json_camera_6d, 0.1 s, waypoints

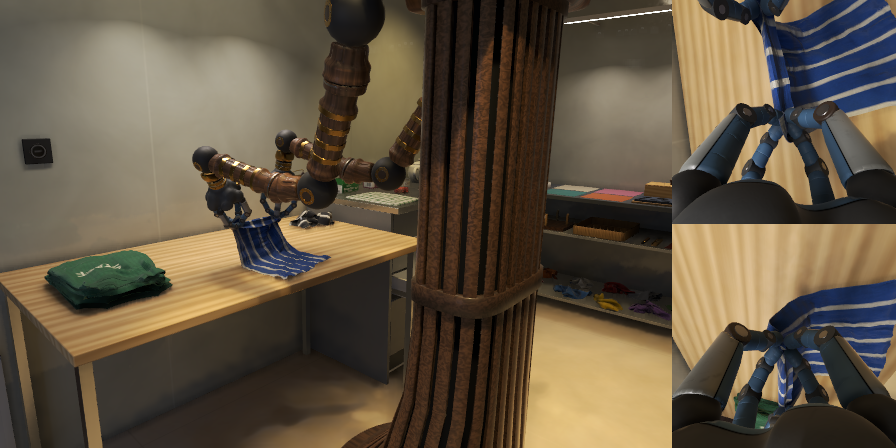R -223 -37 1799, -16 92 35, 6 36 -93, 11, tips 0 -16 174, 12 1 172, -1 15 173, -14 -2 173. L -346 -5 1659, 19 69 70, 97 -2 -25, 2, tips 0 13 175, 9 0 172, -1 -8 172, -10 5 174. Base. Camera 1319, 0 -98 -22
{"right": {"position": [-0.223, -0.037, 1.799], "rotation": [0.985, 0.131, 0.113, 0.058, 0.364, -0.930], "gripper": 0.011, "thumb": [0.000, -0.016, 0.174], "index": [0.012, 0.001, 0.172], "middle": [-0.001, 0.015, 0.173], "ring": [-0.014, -0.002, 0.173]}, "left": {"position": [-0.346, -0.005, 1.659], "rotation": [0.164, -0.725, 0.669, 0.967, -0.015, -0.254], "gripper": 0.002, "thumb": [0.000, 0.013, 0.175], "index": [0.009, 0.000, 0.172], "middle": [-0.001, -0.008, 0.172], "ring": [-0.010, 0.005, 0.174]}, "base": [0.000, 0.000, 0.000]}

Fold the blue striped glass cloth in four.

{"right": {"position": [-0.218, -0.038, 1.793], "rotation": [0.985, 0.118, 0.122, 0.071, 0.361, -0.930], "gripper": 0.000, "thumb": [0.000, 0.005, 0.159], "index": [-0.018, 0.000, 0.149], "middle": [0.000, -0.016, 0.151], "ring": [0.015, 0.000, 0.151]}, "left": {"position": [-0.338, -0.006, 1.654], "rotation": [0.218, -0.731, 0.647, 0.954, 0.021, -0.298], "gripper": 0.000, "thumb": [0.000, -0.010, 0.158], "index": [-0.020, -0.001, 0.148], "middle": [0.000, 0.022, 0.148], "ring": [0.022, 0.000, 0.147]}, "base": [0.000, 0.000, 0.000]}
